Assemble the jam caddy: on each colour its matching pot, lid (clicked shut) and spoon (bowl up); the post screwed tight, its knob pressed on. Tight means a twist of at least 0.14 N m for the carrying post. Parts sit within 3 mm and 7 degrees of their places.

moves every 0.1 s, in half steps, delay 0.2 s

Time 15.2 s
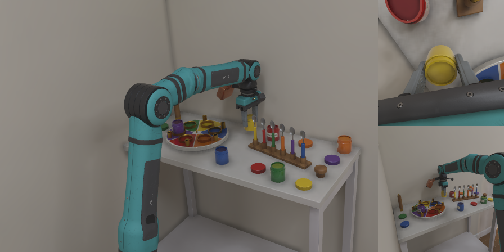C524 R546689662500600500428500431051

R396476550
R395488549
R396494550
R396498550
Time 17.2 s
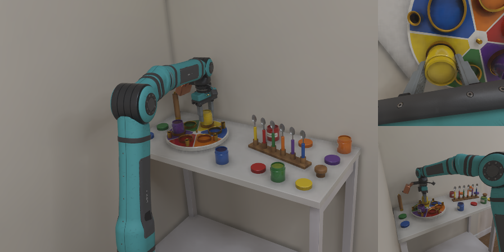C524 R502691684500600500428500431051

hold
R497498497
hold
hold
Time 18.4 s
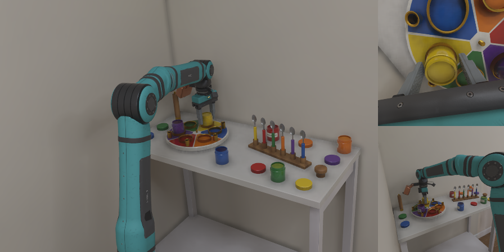C524 R502693684500600500428500431064

R517430488
R543442472
R573464459500498500500
R594482449500496500500
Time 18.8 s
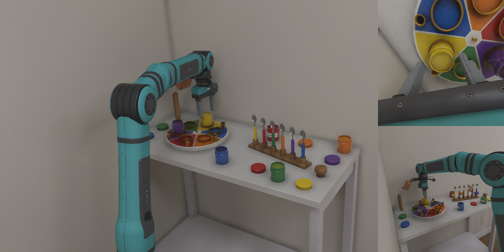C524 R504682683500600500428500431064

R601494442500496500506
R606500438500496500500
R607502438499496499500
R608504438499496499500
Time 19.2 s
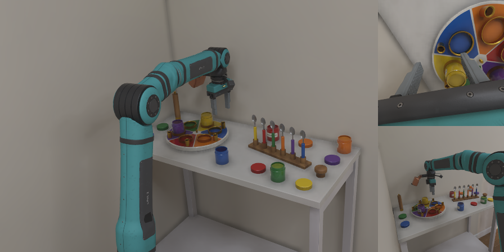C524 R523679673499600501430500429070

R605504439499496499500
R607502438500496497500
R608502439500494497500
R607502439
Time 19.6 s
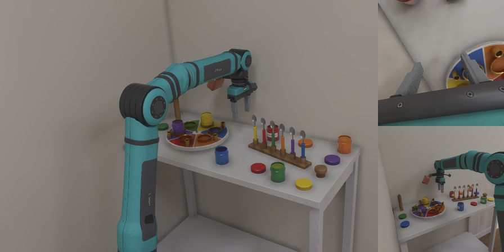C524 R544680662499600500432500427070

R599506442499496499500
R586510449
R565514461
R540516476
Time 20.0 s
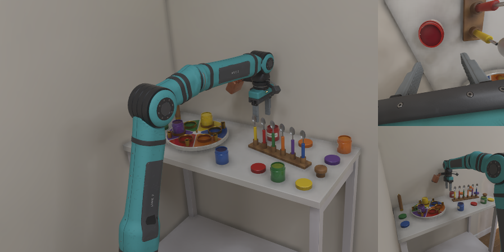C524 R563682651500600500434500425070

R518514487
hold
hold
hold
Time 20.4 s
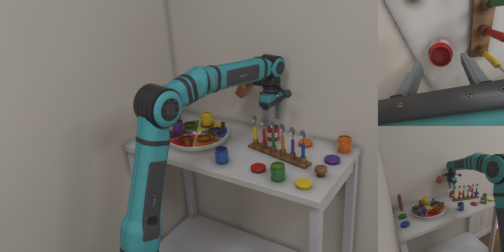C524 R568685648500600500434500425070

R499512499
R499530499
R499550499
R499560499
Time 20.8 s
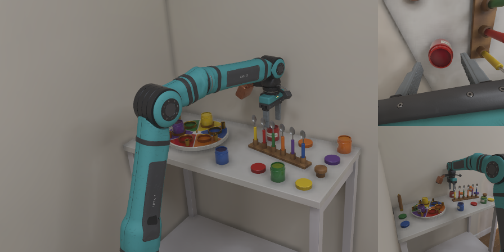C524 R568686648500600500434500425070

R499552499
R499536499
R499516499
hold
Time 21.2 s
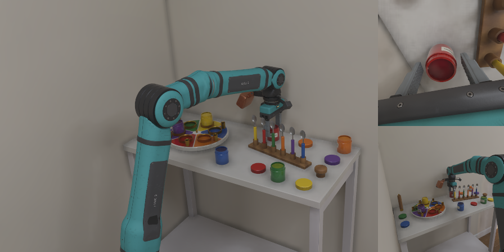C524 R568697648500600500434500425070

hold
R497496497500498500470
hold
hold
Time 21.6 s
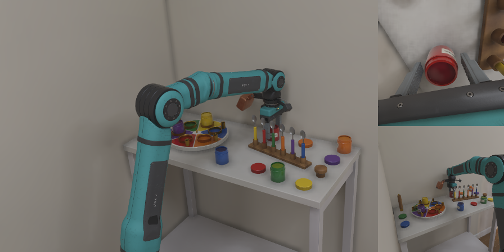C524 R568698648500600500434500425070

R499498498
hold
hold
R499484498
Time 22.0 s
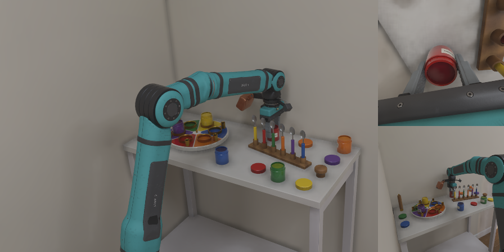C524 R568698648500600500434500425051

R499466498
R496432498
R490404498
R477386498
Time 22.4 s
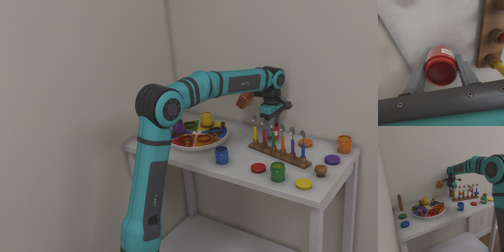C524 R568695648500600500434500425051

R463384500
R438394501
R416414501
R396446503
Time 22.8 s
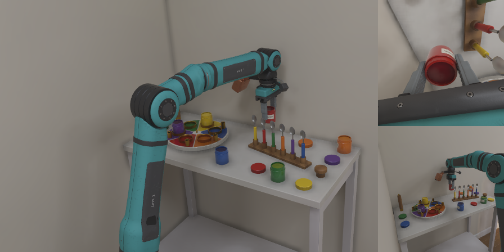C524 R562673649500600500434500425051

R385476505
R379504504
R376520504
R376526504
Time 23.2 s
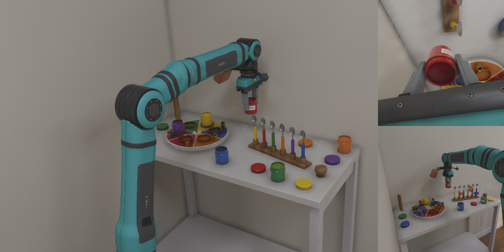C524 R544667649501600500434500425051

R376528504
R379528504
R378528503
R378528503
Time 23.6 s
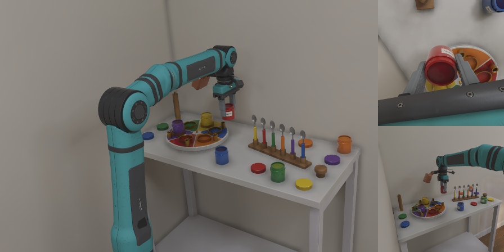C524 R522672651501600500434500425051

R379528504
R379528504
R381530506
R392530504
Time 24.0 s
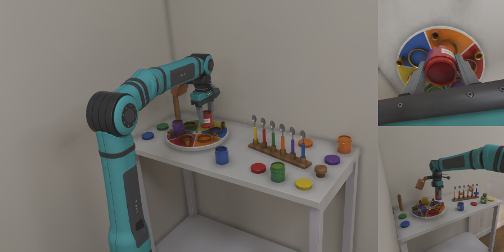C524 R499678652501600500434500425051

R412532502
R445530500
R470524499
R489514499
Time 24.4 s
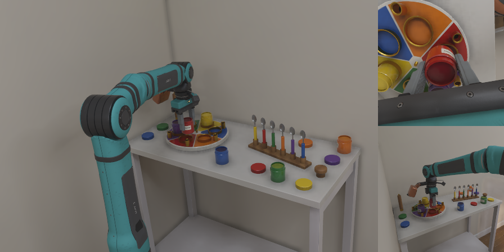C524 R480685653501600500434500425051

hold
hold
hold
R500504500
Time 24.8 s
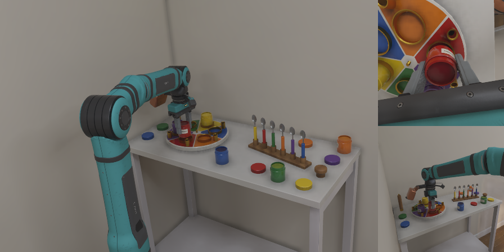C524 R479687653500600500434500425051

R500512500
R500516500
R499514498
R499516498
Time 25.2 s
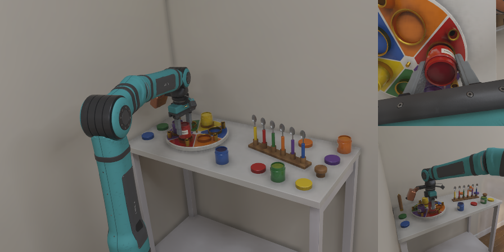C524 R479689653500600500434500425051

R499518498
R500514497
hold
hold
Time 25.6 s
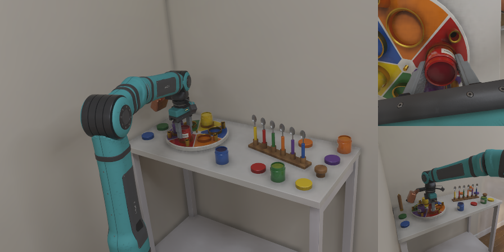C524 R479693653500600500434500425051

hold
hold
hold
R499498498500500500513
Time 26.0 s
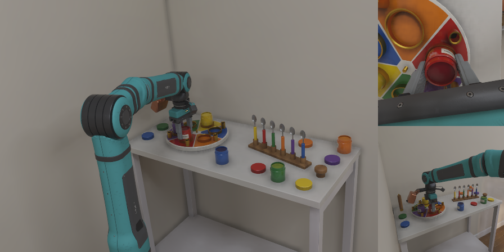C524 R479693653500600500434500425051

hold
hold
hold
R499490498
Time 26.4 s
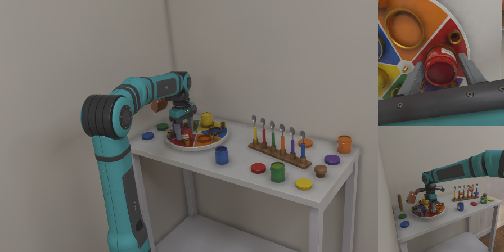C524 R479693653500600500434500425064

R499476498
R499456496
R500434494
R514430480
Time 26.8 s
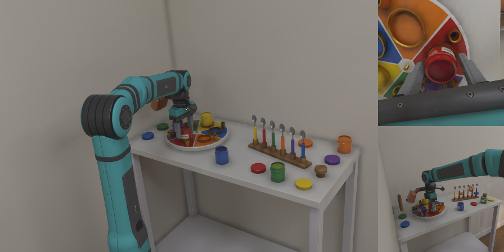C524 R479691653500600500434500425064

R536444456
R557466429
R572486412
R578498403500500500506
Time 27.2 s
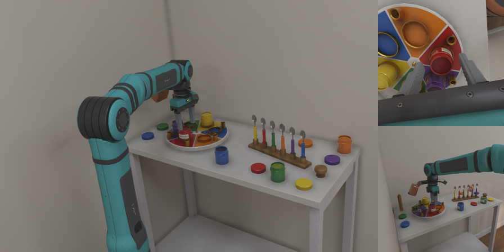C524 R485680646500600500434500425064

R581506401
R579506399
R579506399
R575508406
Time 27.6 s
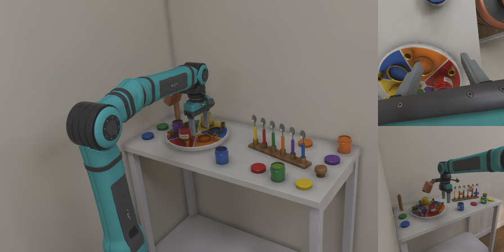C524 R499680628499600501435500424070

R568512417
R553516436
R533520458
R516518478
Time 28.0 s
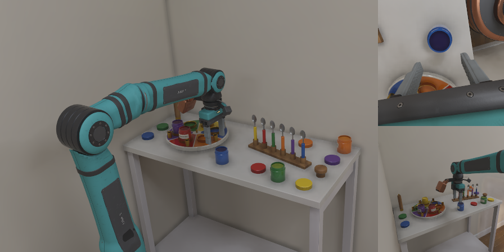C524 R511682614499600501434500424070

hold
hold
hold
R499514498
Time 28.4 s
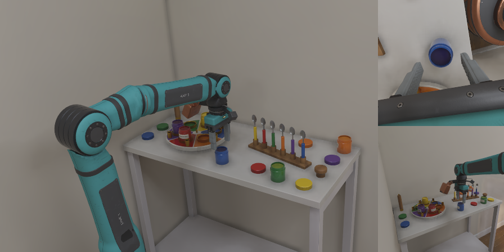C524 R514685610500600500434500424070

R500530497
R500552497
R500560497
R499554498
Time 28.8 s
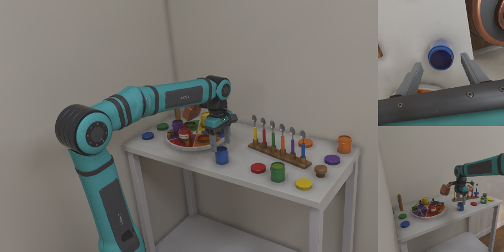C524 R514689610500600500434500424070

R499536498
R499516498
hold
hold
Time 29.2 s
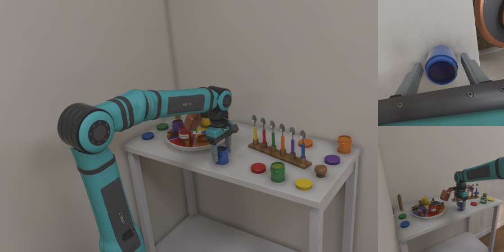C524 R514698611500600500434500424070

R499498498500502500469
hold
hold
hold
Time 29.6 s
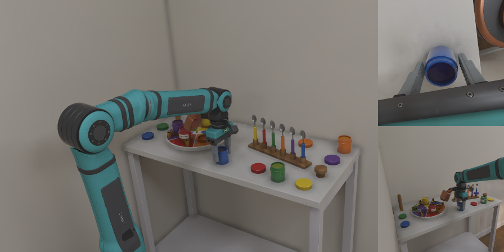C524 R514699610500600500434500425051

hold
hold
R499486499
R499470501501498499500
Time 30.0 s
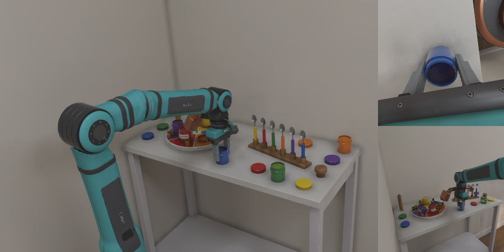C524 R514698610500600500434500425051

R496444517501492499500
R495428539500486500500
R493430569500478500500
R492446592500472500500
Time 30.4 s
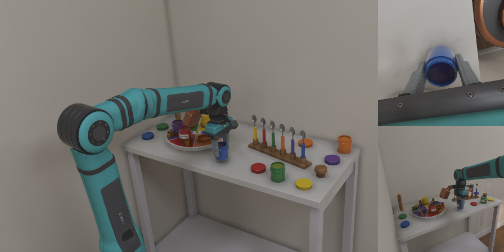C524 R514690614500600500437500422051

R490466607500468500500
R489480613500468500500
R488490617501468502500
R487494617501468502500
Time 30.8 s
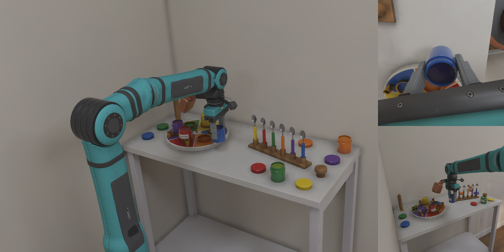C524 R513683630500600500451500413051

R488498616503468501500
R489500612502470499500
R491506598502476499500
R492514579500482500500
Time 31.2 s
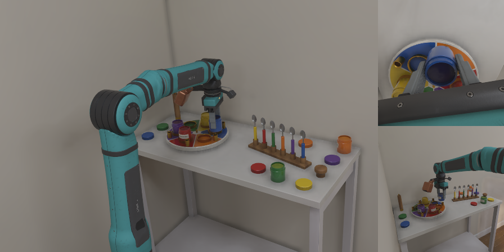C524 R511683652500600500470500405051

R494520549
R495518524502496500500
R497510507
hold
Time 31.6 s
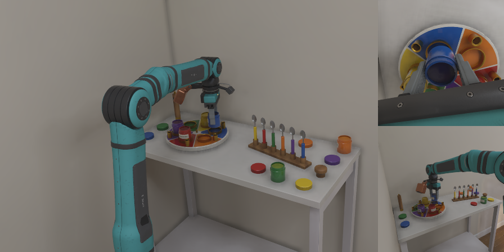C524 R510686666500600499480499402051

R500498498
hold
hold
R500506498
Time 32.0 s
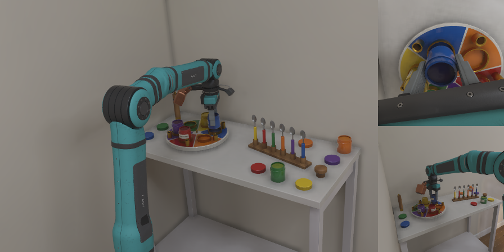C524 R510687666500600500480500402051

R500514498
R500518498
R500514498
R497516496
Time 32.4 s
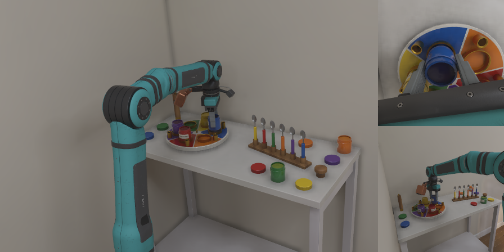C524 R510690666500600500480500402051

R497518496
R498514498
R500504498500500502500
hold
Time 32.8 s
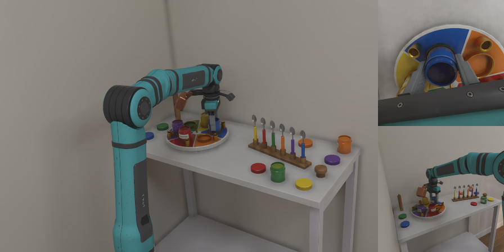C524 R510693666500600500480500402051

R500498498500500500500
hold
hold
R498500498500500500513
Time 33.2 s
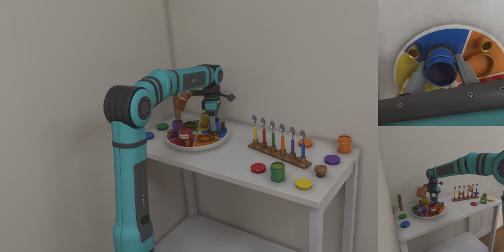C524 R510693666500600500480500402051

hold
hold
hold
R500494498
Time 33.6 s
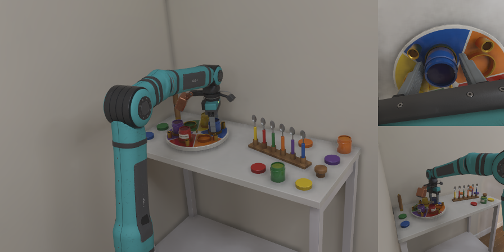C524 R510694666500600500480499402064

R500482498
R500464498
R500434498
R503408495
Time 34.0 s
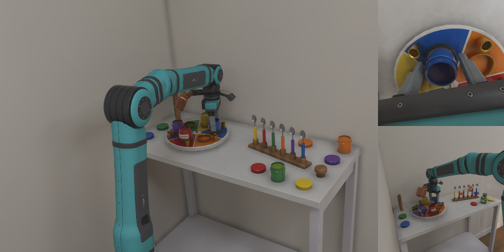C524 R510692666500600500480500402064

R518390488500498498500
R538390478499498496500
R567408467498498492500
R587428457498500490503
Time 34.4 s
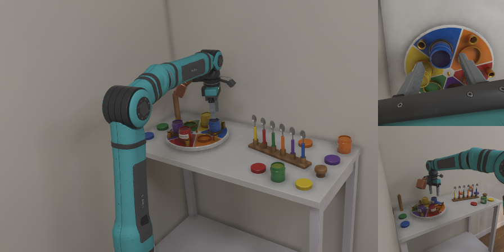C524 R512676665500600500481500402064

R605454450498498488500
R612470446498498488500
R616484444498498488500
R616490445498498488500
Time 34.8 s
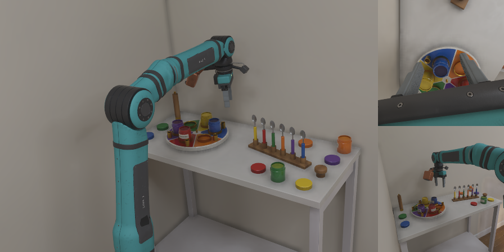C524 R531663656507600499482500402067

R616494443498498486500
R616496444498498486500
R616496444498498486500
R619494444498498486500
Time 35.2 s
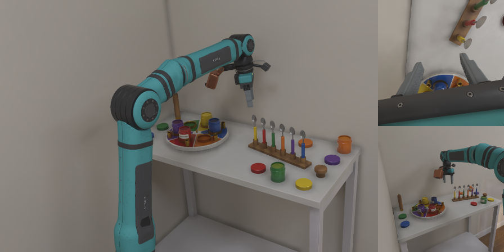C524 R553662646514599498484500401067

R617494443498498486500
R617494444498498486500
R617494444498498488500
R617494444498498488500
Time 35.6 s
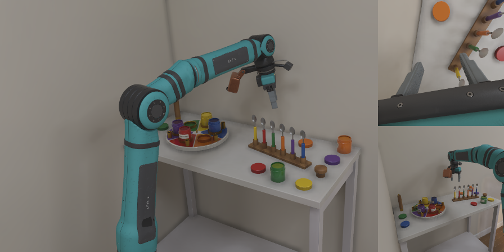C524 R575661636521598497485500401067

R617494443498498486500
R617496441498498486500
R615496442498498486500
R616502445496498486500
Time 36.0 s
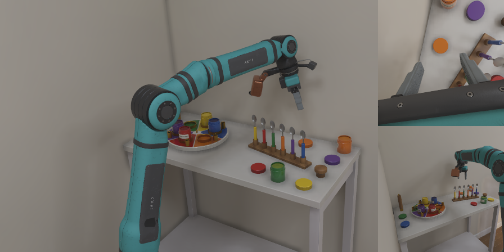C524 R594660628527596497487500401067

R614516447496498486500
R609536448498498486500
R593562455499498488500
R574582463499498490500
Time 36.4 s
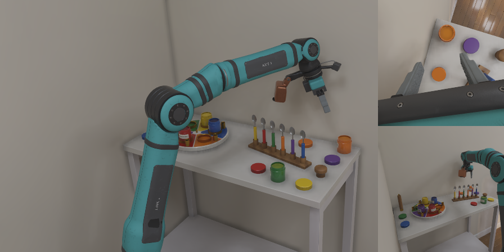C524 R615662618534594496488500401067

R549590474499500492500
R528586483
R513566491
R504544496
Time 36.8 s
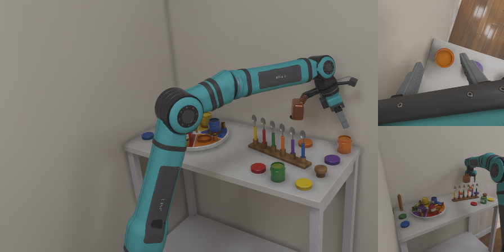C524 R629677612540592496489500401067

R500520498
hold
hold
hold
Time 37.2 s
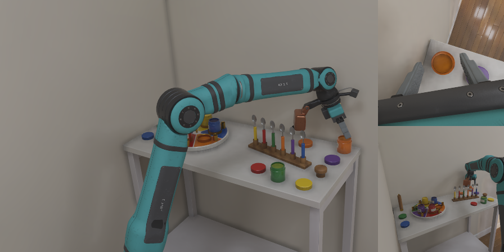C524 R630685611540591496489500401067

R498512498
R498530498
R498552498
R498560498
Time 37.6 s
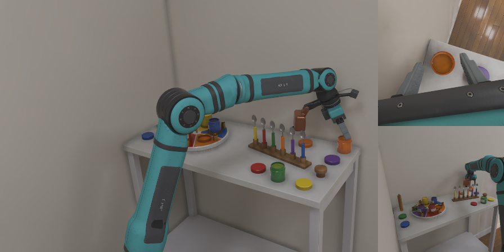C524 R630686611540591496489500401067

R498552498
R498534498
R498516498
hold
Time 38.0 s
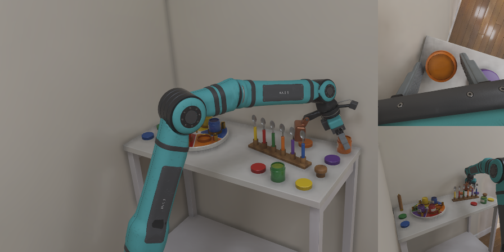C524 R630697612540591495489500401067

hold
R500496498500500500472
hold
hold
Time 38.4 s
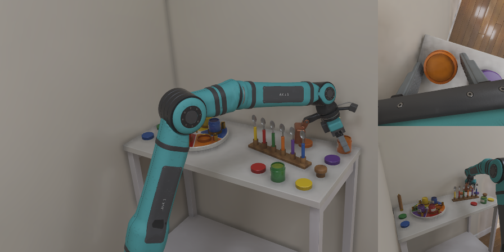C524 R630698612540591495489500401054

hold
hold
hold
R498482498
